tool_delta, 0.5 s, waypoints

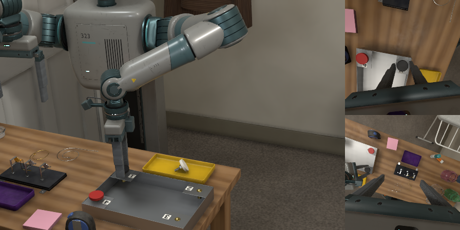R -449 612 1446, 0 100 0, -97 0 26, 128. L -190 843 1423, 0 100 0, 12 0 99, 49. Camera 904, -2 43 90, 100 5 0

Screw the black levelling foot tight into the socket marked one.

R500500500500500500500 L501500500500500619488
